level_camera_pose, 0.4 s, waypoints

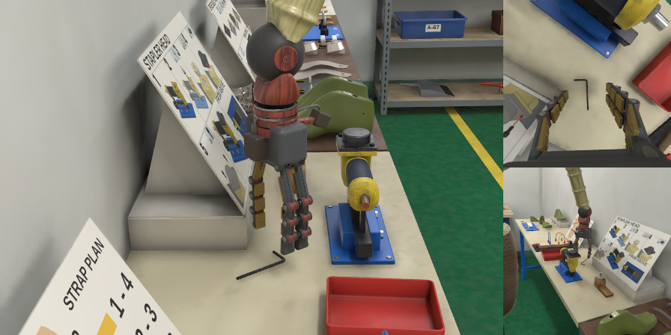R 23 489 918, -1 100 0, 56 1 -83, 81. Base. Camera 1355, -1 39 92, 100 3 0
R506622480499600500556501417081 B500500500

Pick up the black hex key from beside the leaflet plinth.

R506627480499600499556500417027
